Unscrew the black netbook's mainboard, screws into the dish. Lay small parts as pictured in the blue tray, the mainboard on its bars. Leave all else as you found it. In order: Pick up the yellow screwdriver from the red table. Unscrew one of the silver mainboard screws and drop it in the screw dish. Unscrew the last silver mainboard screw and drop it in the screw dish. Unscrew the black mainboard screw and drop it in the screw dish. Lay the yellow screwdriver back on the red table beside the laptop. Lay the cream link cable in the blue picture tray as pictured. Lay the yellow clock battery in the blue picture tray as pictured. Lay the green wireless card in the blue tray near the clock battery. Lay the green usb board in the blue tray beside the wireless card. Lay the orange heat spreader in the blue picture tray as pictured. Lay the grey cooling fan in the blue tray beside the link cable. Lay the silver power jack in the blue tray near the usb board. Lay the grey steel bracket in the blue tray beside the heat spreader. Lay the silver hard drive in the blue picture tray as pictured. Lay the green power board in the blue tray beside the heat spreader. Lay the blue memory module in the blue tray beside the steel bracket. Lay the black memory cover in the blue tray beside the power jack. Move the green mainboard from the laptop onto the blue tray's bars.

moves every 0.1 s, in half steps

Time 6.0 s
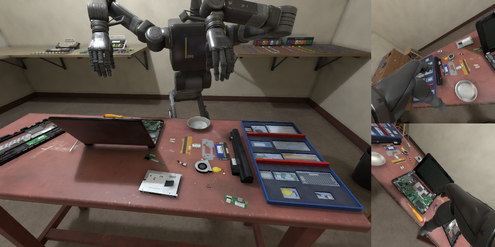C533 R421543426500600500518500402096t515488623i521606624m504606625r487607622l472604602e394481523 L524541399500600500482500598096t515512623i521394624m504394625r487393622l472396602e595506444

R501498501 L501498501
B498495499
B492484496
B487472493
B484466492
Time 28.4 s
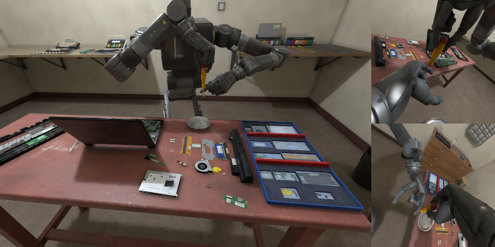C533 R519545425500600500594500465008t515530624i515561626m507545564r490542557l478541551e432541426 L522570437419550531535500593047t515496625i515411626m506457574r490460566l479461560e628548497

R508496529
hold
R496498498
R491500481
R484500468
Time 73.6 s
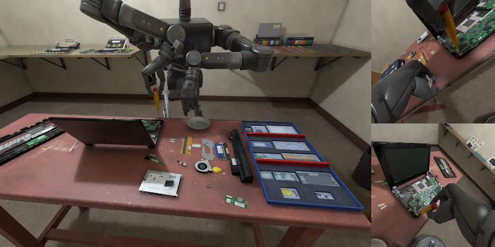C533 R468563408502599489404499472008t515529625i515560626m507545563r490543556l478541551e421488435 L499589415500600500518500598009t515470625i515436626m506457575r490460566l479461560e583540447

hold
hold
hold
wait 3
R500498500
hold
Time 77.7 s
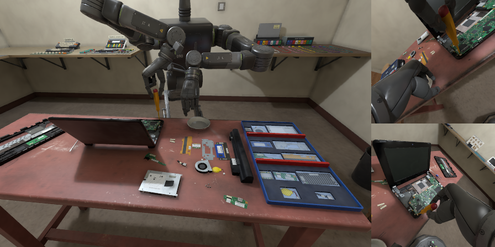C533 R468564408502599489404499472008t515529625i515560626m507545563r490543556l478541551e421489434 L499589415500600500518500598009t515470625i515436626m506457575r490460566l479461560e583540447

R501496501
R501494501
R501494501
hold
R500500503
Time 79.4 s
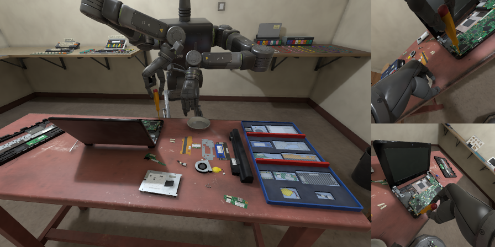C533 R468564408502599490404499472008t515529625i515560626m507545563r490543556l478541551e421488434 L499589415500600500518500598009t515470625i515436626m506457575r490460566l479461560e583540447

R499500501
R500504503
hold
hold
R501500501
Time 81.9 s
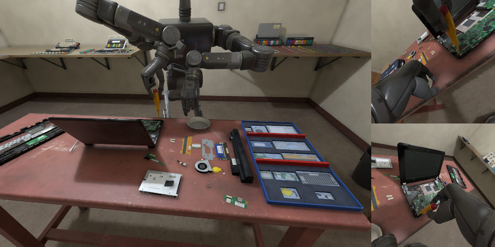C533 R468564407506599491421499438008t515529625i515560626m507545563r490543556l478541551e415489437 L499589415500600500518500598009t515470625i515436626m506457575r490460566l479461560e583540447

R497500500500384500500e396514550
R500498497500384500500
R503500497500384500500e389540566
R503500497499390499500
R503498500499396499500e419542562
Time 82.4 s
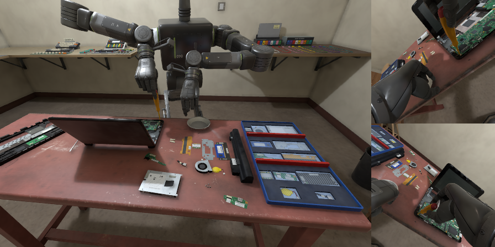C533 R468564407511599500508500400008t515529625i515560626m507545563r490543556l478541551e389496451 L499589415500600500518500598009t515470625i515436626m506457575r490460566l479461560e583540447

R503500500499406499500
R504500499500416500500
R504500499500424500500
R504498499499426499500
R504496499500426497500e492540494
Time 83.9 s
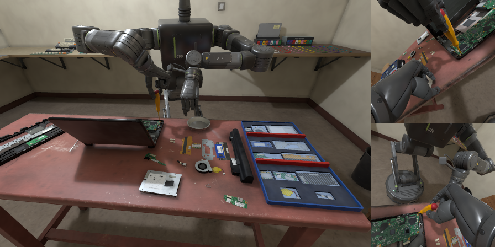C533 R470564408492599507555498584008t515529625i515560626m507545563r490543556l478541551e404515434 L499589415500600500518500598009t515470625i515436626m506457575r490460566l479461560e583540447

R501498507499386501500e588492459
R501498507499386501500e579468473
R498498507499386501500e576434484
R497496506499400501500e567420495
R497496503499440501500
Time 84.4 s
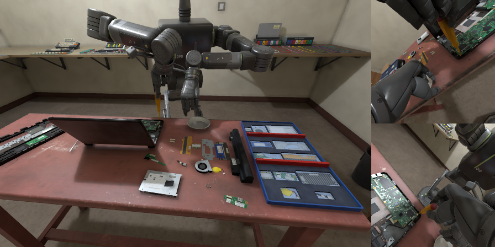C533 R470564408490599497466499594008t515529625i515560626m507545563r490543556l478541551e423504428 L499589415500600500518500598009t515470625i515436626m506457575r490460566l479461560e583540447

hold
hold
R499500501501500501500
hold
R503498503
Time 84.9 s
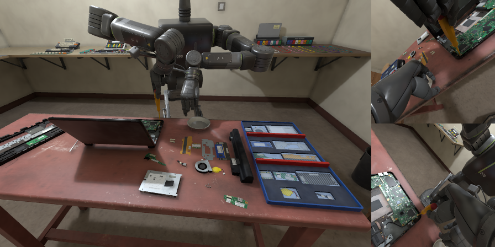C533 R469564408489599497462498592008t515529625i515560626m507545563r490543556l478541551e425503428 L499589415500600500518500598009t515470625i515436626m506457575r490460566l479461560e583540447

hold
hold
R500496503e504490502
R500490503499502499500e506482503
R501490501499532499500e496480507
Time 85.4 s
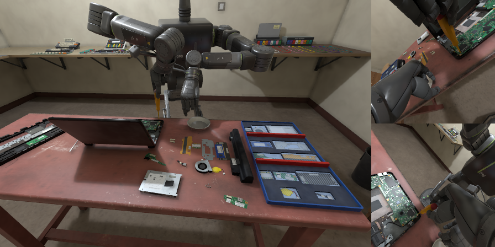C533 R470563408490599497464499593008t515529625i515560626m507545563r490543556l478541551e426501428 L499589415500600500518500598009t515470625i515436626m506457575r490460566l479461560e583540447

R503494500500574500500e473498509
R503496497500604500500
R502496496500612500500
R500498497500614500500
R499498499500614500500e410522535
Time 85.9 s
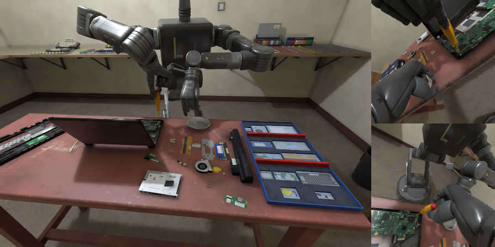C533 R470563408491599507551499586008t515529625i515560626m507545563r490543556l478541551e413502432 L499589415500600500518500598009t515470625i515436626m506457575r490460566l479461560e583540447

R499496499500614500500
R499496499499614499500
R499498499499614499500e413496562
R499498499500616500500
R497496500499608501500e437478567
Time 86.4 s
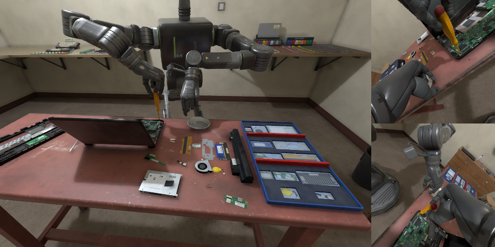C533 R469563407500599511600499502008t515529625i515560626m507545563r490543556l478541551e390503447 L499589415500600500518500598009t515470625i515436626m506457575r490460566l479461560e583540448

R497496503497600500500
R499496501499592499500e471460551
R500496503499578499500
R500496503500566500500
R500496503500562500500e502468517
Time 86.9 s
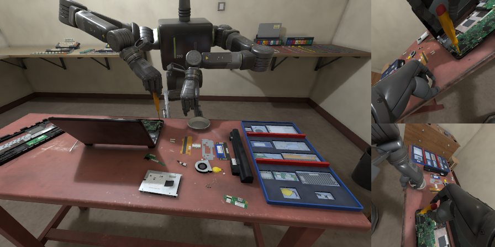C533 R469563407507599508577499437008t515529625i515560626m507545563r490543556l478541551e384493458 L499589415500600500518500598009t515470625i515436626m506457575r490460566l479461560e583540448

R498498504501564501500e500488508
R498500504500564500500e496512498
R499498501500566500500e498522489
R499496501500570500500e504528477
R500496503499584501500e520524460
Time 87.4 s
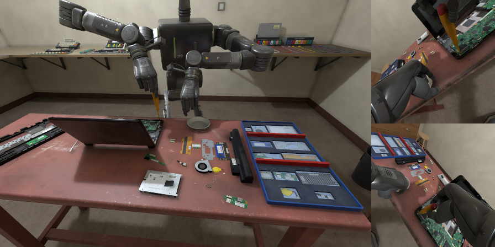C533 R468563407510599503529500404008t515529625i515560626m507545563r490543556l478541551e383495458 L499589415500600500518500598009t515470625i515436626m506457575r490460566l479461560e583540448

R501496504499596501500
R501498504499606501500
R503498506500612500500
R503498506500614500500e614462434
R501498507501616501500e618464444
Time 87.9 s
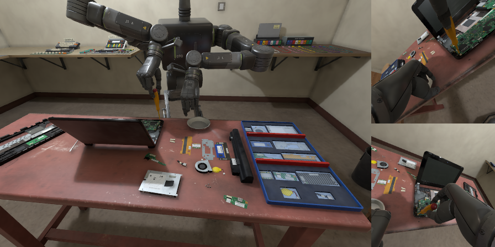C533 R468563407509599493440500420008t515529625i515560626m507545563r490543556l478541551e402491442 L499589415500600500518500598009t515470625i515436626m506457575r490460566l479461560e583540448

R501496507500616503500e615468456
R504496507501610501500
R504496507501576501500
hold
hold
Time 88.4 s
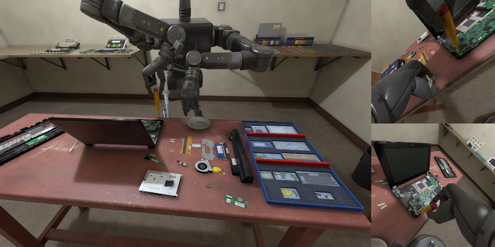C533 R468563408502599490404499472008t515529625i515560626m507545563r490543556l478541551e421488435 L499589415500600500518500598009t515470625i515436626m506457575r490460566l479461560e583540447

R500498503500500500500 L500498503
hold
hold
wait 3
R500498500
R499498499
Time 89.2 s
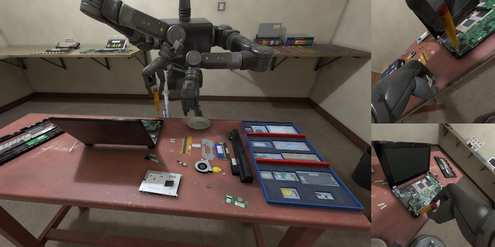C533 R468563408502599490404499471008t515529625i515560626m507545563r490543556l478541551e421488435 L499589415500600500518500598009t515470625i515436626m506457575r490460566l479461560e583540447

R500502500
R501504501
R501504501
hold
hold
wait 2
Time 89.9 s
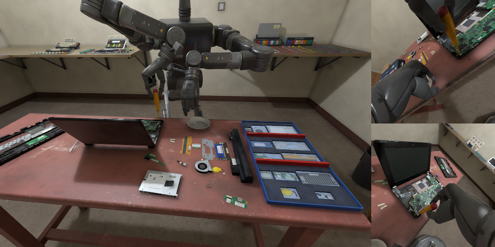C533 R468564408502599490404499471008t515529625i515560626m507545563r490543556l478541551e421488434 L499589415500600500518500598009t515470625i515436626m506457575r490460566l479461560e583540447

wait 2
R500496503
R500492503
hold
R501496504
R501500504
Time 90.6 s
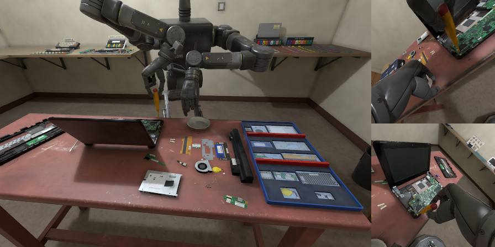C533 R468563408502599490404499471008t515529625i515560626m507545563r490543556l478541551e421488435 L499589415500600500518500598009t515470625i515436626m506457575r490460566l479461560e583540447

R501504504t500510497i501491497
hold
R501500501
hold
hold
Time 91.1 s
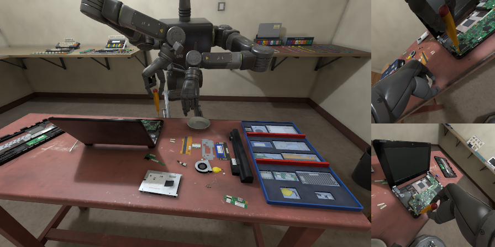C533 R468564408502599490404499471008t514530624i515560626m507545563r490543556l478541551e421488434 L499589415500600500518500598009t515470625i515436626m506457575r490460566l479461560e583540447

hold
hold
hold
hold
hold
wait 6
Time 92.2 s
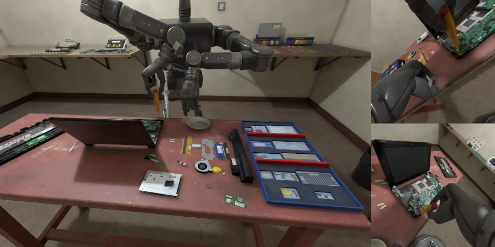C533 R468564408502599490404499471008t514530624i515560626m507545563r490543556l478541551e421488434 L499589415500600500518500598009t515470625i515436626m506457575r490460566l479461560e583540447

hold
hold
hold
hold
R500496503t502510498
R500494503
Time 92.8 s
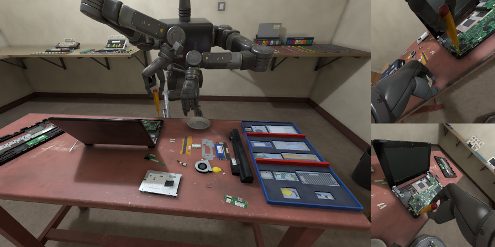C533 R468564408502599490404499471008t515530624i515560626m507545563r490543556l478541551e421488434 L499589415500600500518500598009t515470625i515436626m506457575r490460566l479461560e583540447

R500494500
hold
R500500500
R500502500
R501502501
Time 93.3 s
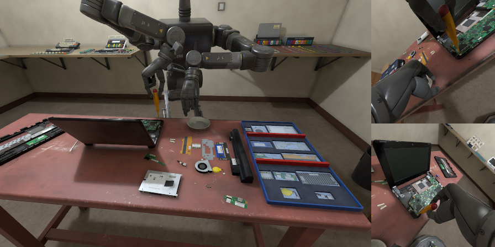C533 R468564408502599490404499471008t515530624i515560626m507545563r490543556l478541551e421489434 L499589415500600500518500598009t515470625i515436626m506457575r490460566l479461560e583540447

hold
R500500503
hold
hold
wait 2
R501496501
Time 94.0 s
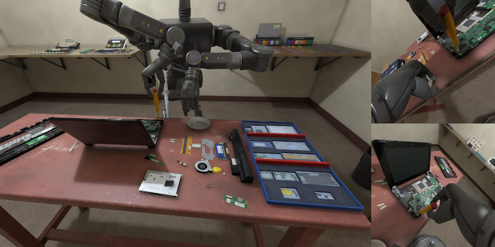C533 R468564408502599490404499471008t515530624i515560626m507545563r490543556l478541551e421489434 L499589415500600500518500598009t515470625i515436626m506457575r490460566l479461560e583540447

R501494501
R501494504
hold
R501500504
R503504503
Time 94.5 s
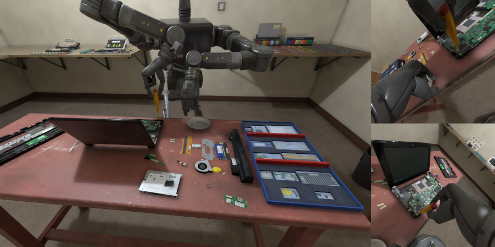C533 R468564408502599490404499472008t515530624i515560626m507545563r490543556l478541551e421488435 L499589415500600500518500598009t515470625i515436626m506457575r490460566l479461560e583540447

hold
hold
hold
hold
hold
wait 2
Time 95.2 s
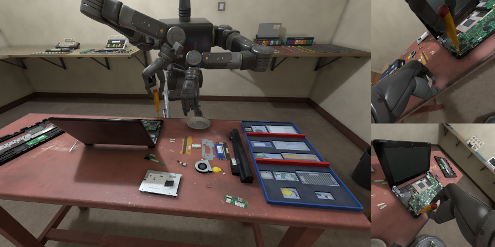C533 R468564408502599489404499471008t515530624i515560626m507545563r490543556l478541551e421489434 L499589415500600500518500598009t515470625i515436626m506457575r490460566l479461560e583540447

R500496503e503492503
R500492503
hold
R503496503
R503500500
